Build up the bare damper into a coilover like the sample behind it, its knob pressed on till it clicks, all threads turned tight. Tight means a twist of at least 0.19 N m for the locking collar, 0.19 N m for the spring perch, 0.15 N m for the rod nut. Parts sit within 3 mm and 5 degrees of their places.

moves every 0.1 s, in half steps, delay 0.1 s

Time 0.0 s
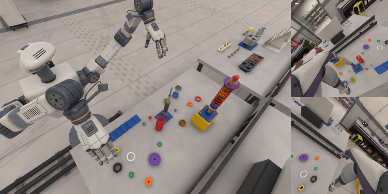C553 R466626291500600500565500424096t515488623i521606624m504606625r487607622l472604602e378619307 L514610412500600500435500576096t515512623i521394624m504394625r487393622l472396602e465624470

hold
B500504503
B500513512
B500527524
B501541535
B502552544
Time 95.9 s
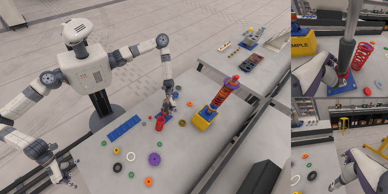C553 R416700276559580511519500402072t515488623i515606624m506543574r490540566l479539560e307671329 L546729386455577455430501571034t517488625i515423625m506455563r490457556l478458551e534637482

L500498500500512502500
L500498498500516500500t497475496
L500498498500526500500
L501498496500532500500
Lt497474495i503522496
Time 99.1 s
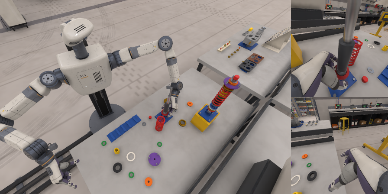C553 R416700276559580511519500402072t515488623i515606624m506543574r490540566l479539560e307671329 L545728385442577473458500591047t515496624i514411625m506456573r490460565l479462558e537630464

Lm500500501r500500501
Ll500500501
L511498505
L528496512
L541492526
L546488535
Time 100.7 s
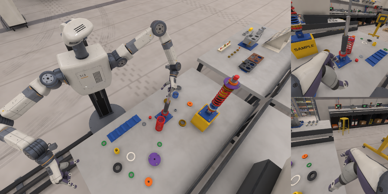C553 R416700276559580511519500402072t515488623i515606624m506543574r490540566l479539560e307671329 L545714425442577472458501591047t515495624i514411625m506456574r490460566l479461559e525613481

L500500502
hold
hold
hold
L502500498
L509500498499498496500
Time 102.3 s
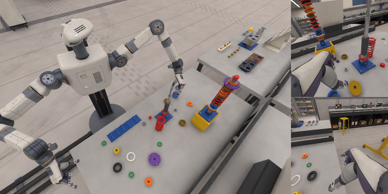C553 R416700276559580511519500402072t515488623i515606624m506543574r490540566l479539560e307671329 L569711426473587458444521580047t515495624i514411625m506456574r490460566l479461559e522616490

L591488514496470471500e493534541
L592488518498470471500e493538539
L593488525500468473500e494542538
L591490526501466476500e495546534
L589492526500466480500e497550530
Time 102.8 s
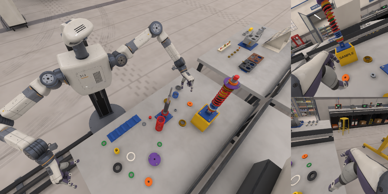C553 R416700276559580511519500402072t515488623i515606624m506543574r490540566l479539560e307671329 L593709430505589454432537564047t515495624i514411625m506456574r490460566l479461559e520624499

L586496527502466482500e501554525
L580498526505466487500e504558521
L575500523506468491500e505556515
L568502517507470495500e509552506
L561504513509472498500e512556501
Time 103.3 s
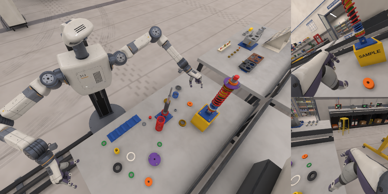C553 R416700276559580511519500402072t515488623i515606624m506543574r490540566l479539560e307671329 L613708436527588461422544545047t515495624i514411625m506456574r490460566l479461559e521637505

L552504505510474502500e513556497
L546502498509478506500e517552489
L539500490508482510500e518546483
L533496483508486512500e519536478
L524490475509490514500e523530472
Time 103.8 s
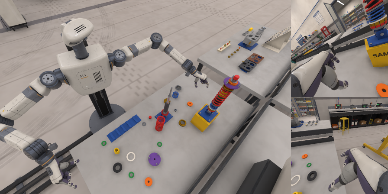C553 R416700276559580511519500402072t515488623i515606624m506543574r490540566l479539560e307671329 L624709437529592473413537532047t515495624i514411625m506456574r490460566l479461559e524649503

L517486471509494516500e523522470
L510480465509500516500e523518468
L504472462507504516500e521512468
L499466459506506518500
L493458457506508518500
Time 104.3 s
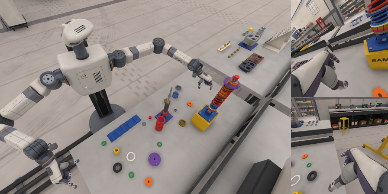C553 R416700276559580511519500402072t515488623i515606624m506543574r490540566l479539560e307672329 L627704428515597481408521533047t515495624i514411625m506456574r490460566l479461559e530655494

L489452459505512515500
L486446460505514513500e517494469
L483444466503516513500e515490469
L481440467503516513500
Re500500498 L479440473502516511500e509476475
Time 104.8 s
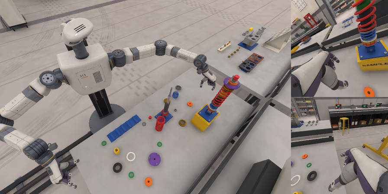C553 R416700276559580511519500402072t515488623i515606624m506543574r490540566l479539560e307671329 L623692420502599483410510543047t515495624i514411625m506456574r490460566l479461559e534654487

Re500500498 L479438475502516509500e509470477
L478434479502518509500e504468480
L475426482502520509500e507468477
L477428485501518506500e504470482
L479452491501514504500e505480487
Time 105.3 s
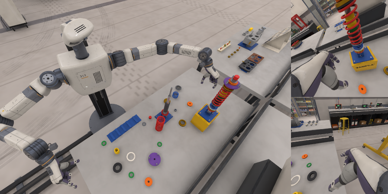C553 R416700276559580511519500402072t515488623i515606624m506543574r490540566l479539560e307671329 L618678414493599485417502556047t515495624i514411625m506456574r490460566l479461559e536649482

L483458492501512504500e503484488
L487462495502510502500e502484490
L488468497500508502500
L490476498500506502500
L494486501
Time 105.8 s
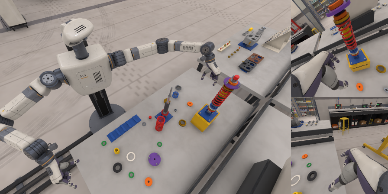C553 R416700276559580511519500402072t515488623i515606624m506543574r490540566l479539560e307671329 L614669413489599487422500563047t515495624i514411625m506456574r490460566l479461559e536645480

L498494500
hold
hold
L489516494498496502500t500502500i501498500
L479534485493490505500
L463562473488480508500i500498500
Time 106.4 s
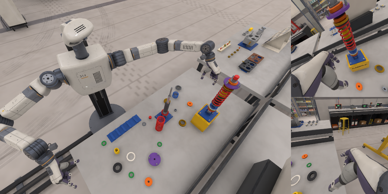C553 R416700276559580511519500402072t515488623i515606624m506543574r490540566l479539560e307671329 L613668413489598486422500563047t515496624i515411625m506456574r490460566l479461559e536645480

L451582463483472511500
L440600454481466510500
L437606449479464512500
L436606447477464509500
L438608445477464509500
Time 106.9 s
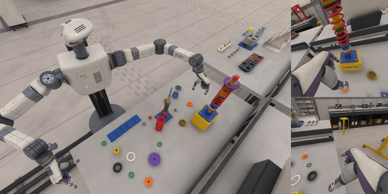C553 R416700276559580511519500402072t515488623i515606624m506543574r490540566l479539560e307671329 L601688403487595471410501544050t515497624i515409625m506456574r490460566l479461559e532654490

L441608444476464509500
L445608441476464507500
L450604438476464505500
L456600437477466503500
L463598435477468503500
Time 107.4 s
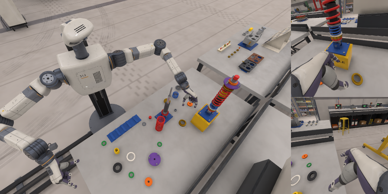C553 R416700276559580511519500402072t515488623i515606624m506543574r490540566l479539560e307671329 L587713388493587450401501515050t515497624i515409625m506456574r490460566l479461559e532655490

L470594432477468501500
L481574438482474500500
L491550455486480499500
L499524475
L500510492496494499500
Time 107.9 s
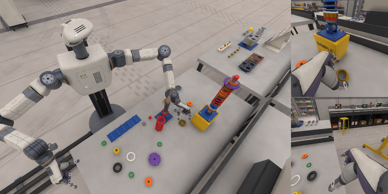C553 R416700275559580511519500402072t515488623i515606624m506543574r490540566l479539560e307671329 L581734372505577436400500492050t515497624i515409625m506456574r490460566l479461559e539657471

hold
hold
hold
L502516500
L500532500
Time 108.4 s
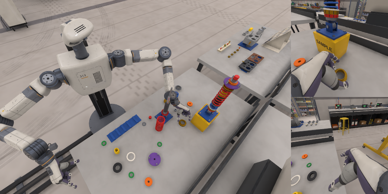C553 R416700276559580511519500402072t515488623i515606624m506543574r490540566l479539560e307671329 L581735372506576436400500490050t515497624i515409625m506456574r490460566l479461559e539658471

L500542500
L500540498e501524488
L500536498e501524488
L500534502e500522492
L500520500e499514496
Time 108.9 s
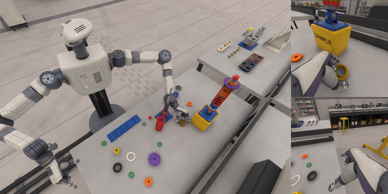C553 R416700276559580511519500402072t515488623i515606624m506543574r490540566l479539560e307671329 L581744372506577436400500490050t515497624i515409625m506456574r490460566l479461559e540662467

Le501504496
hold
Lt499493500i500505500
hold
L500502500i500505500
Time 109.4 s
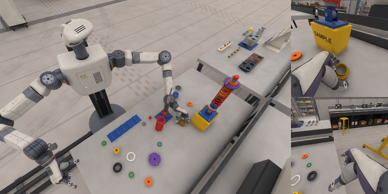C553 R416700276559580511519500402072t515488623i515606624m506543574r490540566l479539560e307671329 L581745372506576436400500490047t516495624i515410625m506456574r490460566l479461559e540663467

Lt499494500i500505500
Lt499495500i500505500
Lt499495500i500505500
Lt498496500i499505500
Li499505500
Lt499501500i500505500
Lt499497500i500503500
Lt499492500i500507500m500500497r500499498l500499498
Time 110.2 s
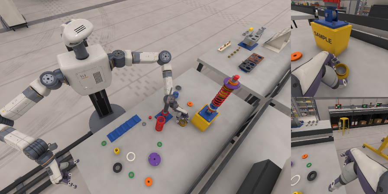C553 R416700276559580511519500402072t515488623i515606624m506543574r490540566l479539560e307671329 L581745372507576436400500490037t516489624i515418625m506456574r490460566l479461559e540663467

Lt499490500i500508500r500500497l501500497
Li500509499m500500497r500500497l501499497
Lt499491499m500500497r500500497l501499497
Li501510499m500500497r500500497
Lm500500497r500500497l500500498
Lm500500497r500500497l500500498
hold
L500492500m500500497r500499498l500499498
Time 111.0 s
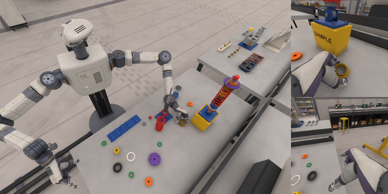C553 R416700276559580511519500402072t515488623i515606624m506543574r490540566l479539560e307671329 L581745372507576436400500490035t517487624i515419625m506456567r490460559l479460553e540663467

L500472500
L500446500m500500497r500499498
L498426500
L498408502t501491499m500499498r499499499l500499499
L500390502
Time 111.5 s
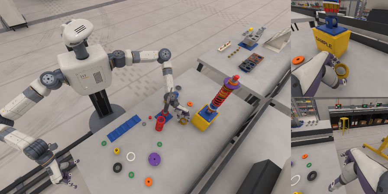C553 R416700276559580511519500402072t515488623i515606624m506543574r490540566l479539560e307671329 L581735372507576436400500490035t515487624i515419625m506456563r490459557l479459551e539659473

L498374502
L493366503r500498499
L489364504
L485362503
L482364506
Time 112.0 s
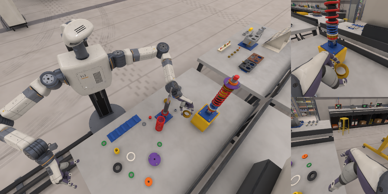C553 R416700276559580511519500402072t515488623i515606624m506543574r490540566l479539560e307671329 L580707373507576436400500490035t515487624i515419625m506455562r490457556l478458551e536655481

L478366507e492484517
L471368510e494482511
L464370513e497482505
L455372517
L444378521
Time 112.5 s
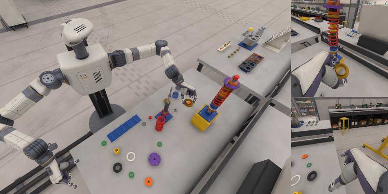C553 R416700276559580511519500402072t515488623i515606624m506543574r490540566l479539560e307671329 L574674375507576436400500490035t515487624i515419625m506455562r490457556l478458551e535652485

L431388526
L417400531t502491499i500509499
L408422535
L404448536
L418492529
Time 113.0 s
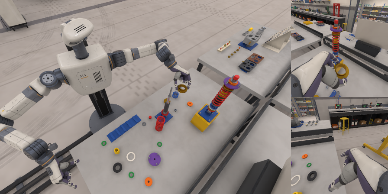C553 R416700276559580511519500402072t515488623i515606624m506543574r490540566l479539560e307671329 L556648382507576436400501490035t516487624i515419625m506455562r490457556l478458551e534648485

L447542519
L478586507
L493610503
L500618500
L500618500
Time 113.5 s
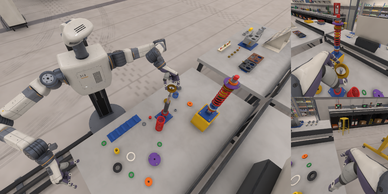C553 R416700276559580511519500402072t515488623i515606624m506543574r490540566l479539560e307671329 L544659386507576436400501490035t517487624i514419625m506455562r490457556l478458551e532652491

L500618500e486520528
Re500504502 L500616500e490518518
L500602500
L500576500
L498548502t499491500
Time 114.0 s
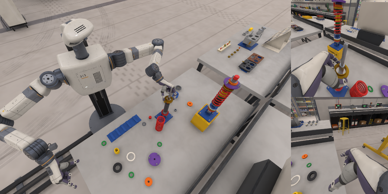C553 R416700276559580511519500402072t515488623i515606624m506543574r490540566l479539560e307671329 L545689386507576436400500490035t517487624i514419625m506455562r490457556l478458551e529656496

L498520502
L500504500
hold
hold
L500504500
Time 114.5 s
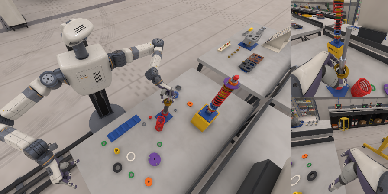C553 R416700276559580511519500402072t515488623i515606624m506543574r490540566l479539560e307671329 L544693386507576436400500490035t515488625i514419625m506455562r490457556l478458551e529656496

L500512498
L500526498
L500538498
L500556500
L500574500
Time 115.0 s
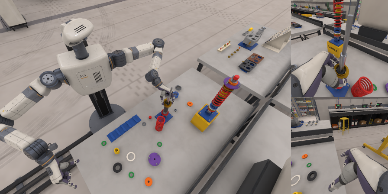C553 R416700276559580511519500402072t515488623i515606624m506543574r490540566l479539560e307671329 L544700386507576436400500490035t515488625i514419625m506455562r490457556l478458551e529656495

L500584500
L500584500
L500574502
L498558502
L500540500
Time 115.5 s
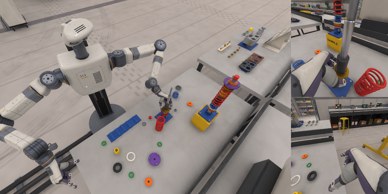C553 R416700276559580511519500402072t515488623i515606624m506543574r490540566l479539560e307671329 L544717386506576436400500490035t515488625i514419625m506455562r490457556l478458551e532656492

L500528500
L500520500
L500516500
L500510500
hold
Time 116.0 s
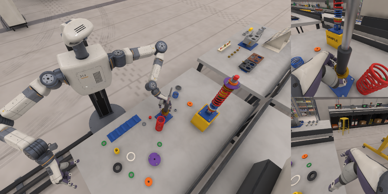C553 R416700276559580511519500402072t515488623i515606624m506543574r490540566l479539560e307671329 L544724386506576436400500490035t516488625i514419625m506455562r490457556l478458551e533657488

hold
hold
L502502498500522500500t501486498i502512499
L506502499502544500500t501484498i502514499
L508502500502560500500i502515499
L509504498500564500500
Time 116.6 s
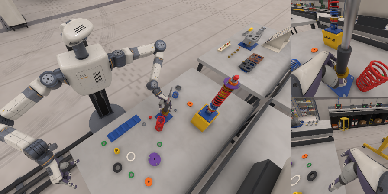C553 R416700276559580511519500402072t515488623i515606624m506543574r490540566l479539560e307671329 L544724386498577436400500503035t516487624i515419625m506455562r490457556l478458551e531657493

L507504497500566500500
L507502497500558500500
L505502497498542500500
L503502497500528502500
L500502498500522502500
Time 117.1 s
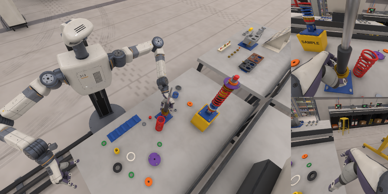C553 R416700276559580511519500402072t515488623i515606624m506543574r490540566l479539560e307671329 L545724386469577444413500549035t517487625i515419625m506455562r490457556l478458551e527655500

L500502498500520500500
Re500502500 L500502498500520500500e509488488
L502502498502522500500
L503504497500522500500
L503502497500522500500
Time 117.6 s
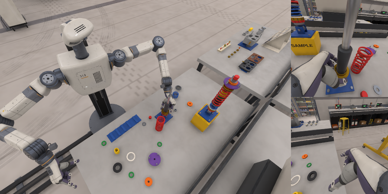C553 R416700276559580511519500402072t515488623i515606624m506543574r490540566l479539560e307672329 L545724386458577451424500565035t517487625i516419625m506455562r490457556l478458551e528653497

L501502496500522500500
L501502496500522500500t499484498
L501502496500532500500
L501502494500550500500
L502502492500564500500
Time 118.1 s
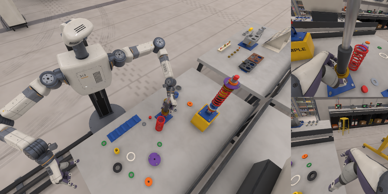C553 R416700276559580511519500402072t515488623i515606624m506543574r490540566l479539560e307672329 L545724386451577459436500577035t517487625i516420625m506455562r490457556l478458551e530654495

L502502490500574500500
L501502488500592500500
L499502485500606500500
L497502485502616500500
L495502487502618500500
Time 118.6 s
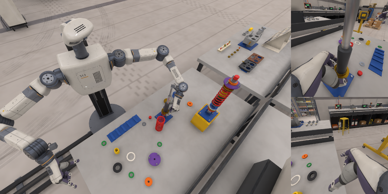C553 R416700276559580511519500402072t515488623i515606624m506543574r490540566l479539560e307672329 L545724385436577497497501600035t517487625i515420625m506455562r490457556l478458551e538662476

L492502488502618500500
L490500490502612500500t499490499i501509499
L492500492502592498500t499498500i500502500e484506357
L495500495502560498500t500501500i500498500
L500500500502512498500t500502500i500496500
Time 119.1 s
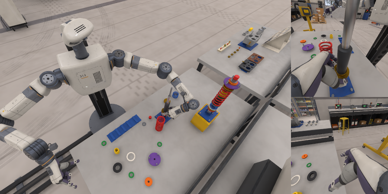C553 R416700275559580511519500402072t515488623i515606624m506543574r490540566l479539560e307672329 L545724384461577551580501560037t518489625i515420625m506455562r490457556l478458551e538669432

L505502503502466498500t499505500i500493500m500500501r500501501l500500501
L508502508502426498500t498505500i500493500m500501505r500502504l500502504
L510500512500402500500t498504500m500501506l500501503
L507498514500390500500t498501500m500500506r500501506l501502505e504474675
L505498515500388500500m500500506l501500503e487460679
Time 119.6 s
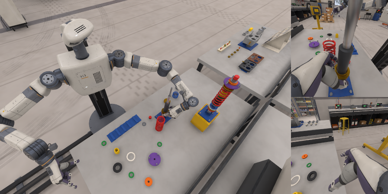C553 R416700275559580511519500402072t515488623i515606624m506543574r490540566l479539560e307672329 L545725384446577535555500584046t516495625i515412625m506456567r490459559l478460554e540669448

L501498515500388500500m500500505r500500504l500500503
L499500514500388500500m500500504l500500502
L497500512500394500500m500500502r500500502
L495500513500400500500l500500501
L496498509498428500500l501500501
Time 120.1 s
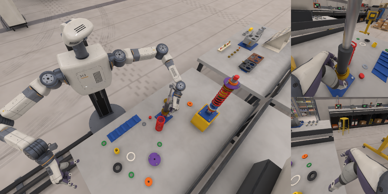C553 R416700276559580511519500402072t515488623i515606624m506543574r490540566l479539560e307671329 L545725385439577479467500594046t515495625i515411625m506456574r490459564l478460558e534659486

L495498505498456500500r500501501
L500500500500478500500
L500502500500482500500l500501501
L500500502500482500500
L497500503500482500500
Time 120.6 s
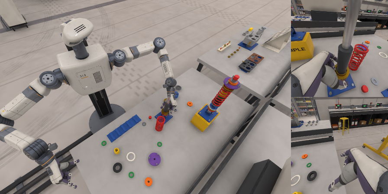C553 R416700276559580511519500402072t515488623i515606624m506543574r490540566l479539560e307671329 L545725386453577456432500573046t515495625i515411625m506456574r490460566l479461559e529653496

L500500502500482500500
L500502500500482500500
L498500502500484500500
L498500502500484500500
L498500502500482500500
